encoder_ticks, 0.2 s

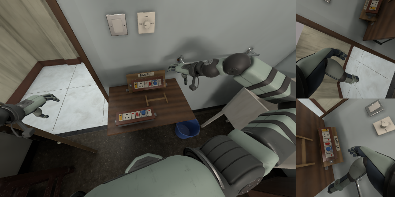R joints 153 84 48 126 56 6 -80, 475 -317 1043, 32 -9 -94, 84 48 24, 81, tips 13 -22 96, 17 101 97, 4 101 98, -11 102 95. L joints 169 23 -29 126 -27 1 -63, 479 320 1041, 32 7 -94, -83 50 -25, 66, tips 12 0 104, 19 -79 105, 5 -79 105, -9 -34 55. Torso joints 708. Base. Head -19 54. Camera 122 -24 1431, 55 -19 -81, -32 -95 0
3789,2998,2589,3482,2681,2119,1136,81,13,-22,96,17,101,97,4,101,98,-11,102,95,3966,2305,1722,3477,1735,2062,1329,66,12,0,104,19,-79,105,5,-79,105,-9,-34,55,708,0,0,2048,1834,2665

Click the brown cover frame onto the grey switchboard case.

3789,2998,2588,3483,2681,2120,1134,81,13,-23,96,18,100,97,4,101,99,-11,101,95,3966,2305,1721,3478,1735,2062,1329,66,13,0,104,19,-78,105,5,-79,105,-9,-34,56,708,0,0,2048,1835,2665
